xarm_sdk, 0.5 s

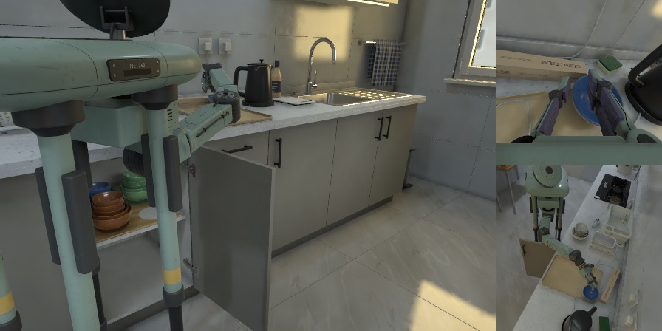R 1033 291 930, 73 53 -42, 66 -69 28, 30. Base. Camera -461 -595 1150, 86 38 -34, 41 -91 2
arm.set_servo_cartesian([1033.5, 290.6, 929.6, 146.4, -59.8, 73.5])
arm.set_gripper_position(213)
base.move(0.0, 0.0, 0.0)

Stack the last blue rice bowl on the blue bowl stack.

arm.set_servo_cartesian([1045.1, 299.6, 895.2, 146.4, -59.9, 73.0])
base.move(0.1, 0.0, 0.0)
